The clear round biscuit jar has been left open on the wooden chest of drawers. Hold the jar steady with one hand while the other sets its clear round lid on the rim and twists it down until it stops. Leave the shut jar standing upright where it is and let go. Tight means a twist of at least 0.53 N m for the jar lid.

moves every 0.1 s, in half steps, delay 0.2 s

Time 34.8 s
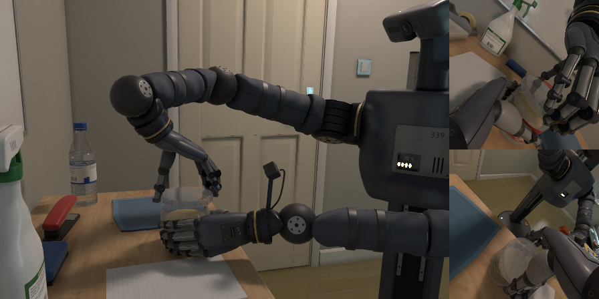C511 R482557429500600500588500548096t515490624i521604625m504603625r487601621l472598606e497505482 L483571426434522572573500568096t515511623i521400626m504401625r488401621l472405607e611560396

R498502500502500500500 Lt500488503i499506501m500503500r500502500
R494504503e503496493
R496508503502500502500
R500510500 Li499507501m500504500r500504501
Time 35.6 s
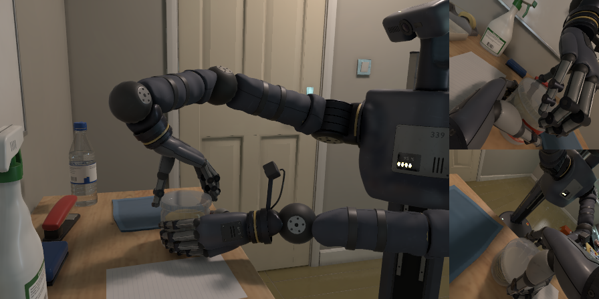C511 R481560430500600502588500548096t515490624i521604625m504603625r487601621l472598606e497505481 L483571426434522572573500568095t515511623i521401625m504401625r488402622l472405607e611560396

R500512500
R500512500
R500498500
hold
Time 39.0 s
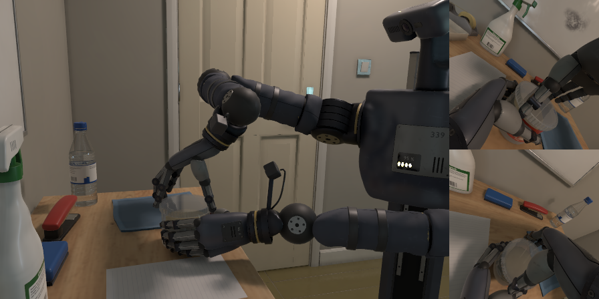C511 R482561426498600496407500537096t514491624i522603625m504603625r487601621l472597606e495504496 L483571426434522572574500568091t514508624i521403625m504403626r487402622l472408608e611560396

R498502500502552500500
R498502500502546498500t504542502r501491502
R498502502502540498500e506496470
R498502502502534500500t509541502i497481503m499483500e511484473
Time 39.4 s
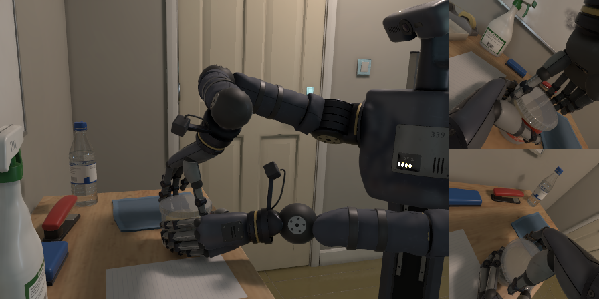C511 R481561426497600497432500573096t512492624i522603625m504603625r487601621l472597606e496504487 L483571426434522572574500567091t514508624i521403625m504403626r487402622l472408608e611560396

R498502502502530500500r500491502e512482477
R500502502502522498500t512541502r500492502 Lt502463503
R500502500502516498500
R500502500502512500500t514541502
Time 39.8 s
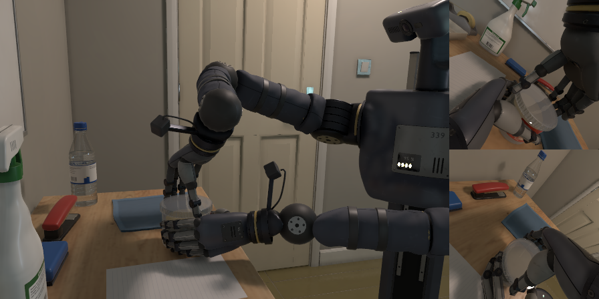C511 R480562426497600498449500586096t510492624i523602625m505604625r487602621l472597606e497502483 L483571426435522573574500567090t514508624i521403625m504403626r487402622l472408608e611559395

R500502500500512500500
R498502500500514500500t515541502i496482503r500492501
R498502500502514500500
R500500500500498500500t516541502 L500500500500500500500
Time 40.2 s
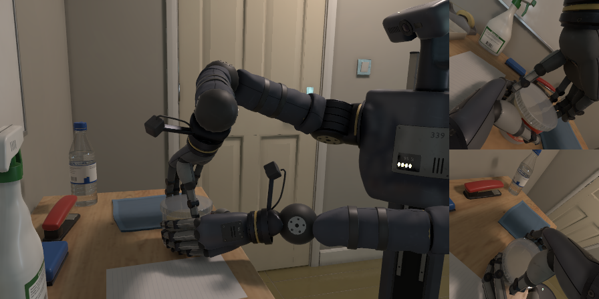C511 R480562427497600498453500589096t511492624i523603625m505604624r487602622l472597606e498502483 L483571426435522573575500566090t514508624i521403625m504403626r487402622l472408608e611558395

hold
hold
Lt503465503i499524501m500515499
hold
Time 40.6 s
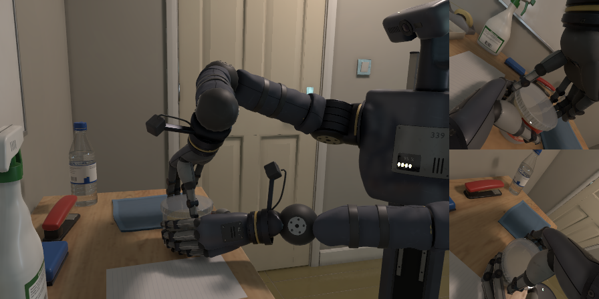C511 R481562427497600498451501587096t515492624i521603625m503603624r486601621l472597606e497502484 L484571426437522574576500565090t514508624i521402625m504402626r487402622l472408608e611555393

L500500500500500500500
hold
hold
hold
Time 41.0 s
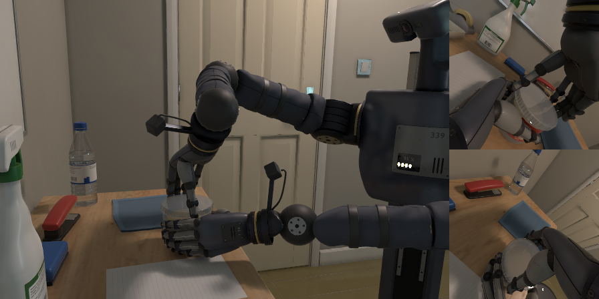C511 R481562427498600498452501588096t516491624i520603625m503603624r486601621l472597606e497502483 L484571426438523575577500564090t515508624i521402625m504402626r487402622l472408608e611553393

R498500498500498500500 Lt501476504i500518502m500510500r500504500
R498500498500492500500 L500500500t500493502i500505501m500503500r500501500
Rt509541502i498482504m500483501 L505498493500496500500t500500499i500499500m500499500r500499500l500499500
R496502499t505531503i499486503m500487501r501495501 L513494481500494500500t500502499i500499500m500499500r500498500l500498499
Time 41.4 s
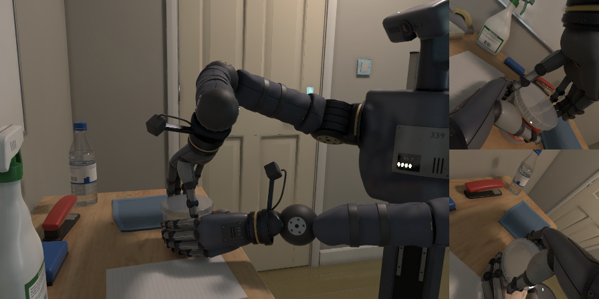C511 R481561427498600498449501586096t517492624i520603625m503603624r486601622l472597606e497502484 L484571426438523575577500564093t515509624i521402625m504402626r487402622l472408608e611553393

Rt500510502i500495501m501496500r500499500 L528484464t499504498i500500501m500498500r500498500l500497499
R498502498t497500500i501500500m501502500r500502500l500501500 L540478454t500506497m500497500r500495500l500496498
R498492500t496499500i501502500m501504500r500504500l500502499 L541476451t500510495i500485493m500485494r500486495l499485492
R498474500502500500500t497499500i500503499m500505500r500505500l500503499 L536474456t500511494i500486493l500482489
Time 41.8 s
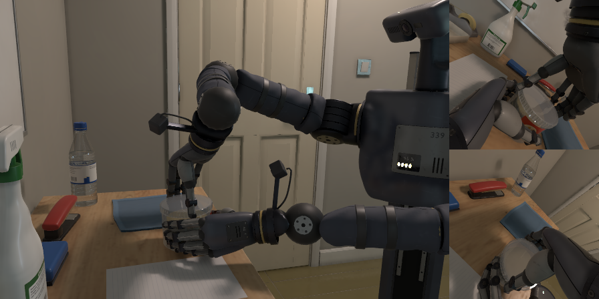C511 R481561427497600497449501586096t521490624i520603625m502602625r486599622l472597606e497502484 L488569421436523573575500566096t515512623i521398625m504398626r487399622l473406608e617556387

R500444500t499498499i500505498m500505499r500505500l500504498e511472502 L535470461t500507497r500489495
R502424500t498492496i500508496m501508497r501510496l500509495e521450502 L534468465l500493495
R502416500i501506497m501506497e529436501 L529472470l499496497
R502420500t498496497e533438500 L524478475l499497497
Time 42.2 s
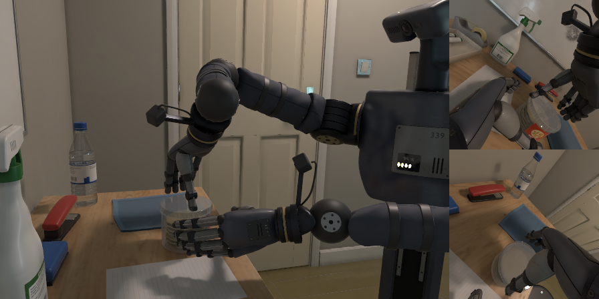C511 R480556426498600498449500586096t518488623i520606624m502607625r486605622l472600605e498499484 L495564413435523573575500566096t515522617i521385619m503385620r487386617l473391599e623552381

R500438500t499499499i501501499r501502499l500504497e526454499 L515484483t500501499
R500460500m501500500e518470499 L508490490
R500482500t499500500l500503498e510484500 L504494497
R500496500t500499500l499504497 L502500500
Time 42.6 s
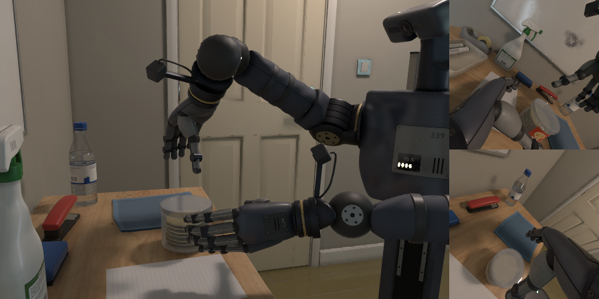C511 R481539426498600498449500586096t516482620i521612621m503613622r487613618l472607601e504487484 L500559407435523573575500566096t515522618i521384618m503384620r487383616l472388597e628546375

Rt499500500 Ll499497497
Rt501500500
Rt500501500
hold
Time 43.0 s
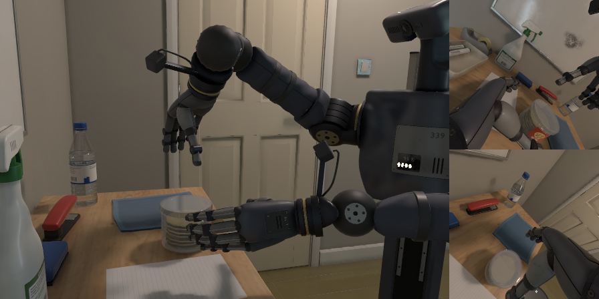C511 R480537426498600498449500586096t515482620i521612621m504613622r487613618l472608599e506485484 L501558407436523573575500566096t515523617i521384618m503384620r487383616l472389597e628546375

hold
hold
hold
hold
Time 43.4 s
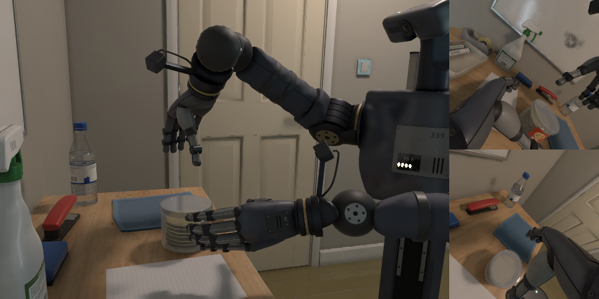C511 R480537426498600498449500586096t515483620i521612621m504613622r487613618l472608599e506485484 L501558407436523573575500566096t515523617i521384618m503384620r487383616l472389597e628546375

hold
hold
hold
hold
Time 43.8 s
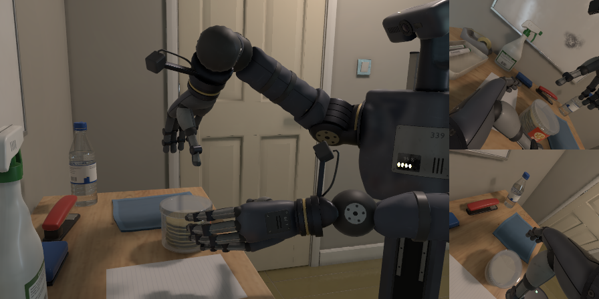C511 R480537426498600498449500586096t515483620i521612621m504613622r487613618l472608599e506485484 L501558407436523573575500566096t515523617i521384618m503384620r487383616l472389597e628546375

hold
hold
hold
hold
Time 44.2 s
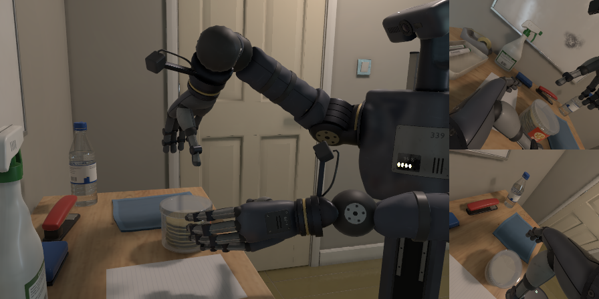C511 R480537426498600498449500586096t515483620i521612621m504613622r487613618l472608599e506485484 L501558407436523573575500566096t515523617i521384618m503384620r487383616l472389597e628546375

hold
hold
hold
hold
hold
hold
hold
hold
hold
hold
hold
hold
hold
hold
hold
hold
hold
hold
hold
hold
hold
hold
hold
hold
hold
hold
hold
hold
hold
hold
hold
Ll500499499
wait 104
done
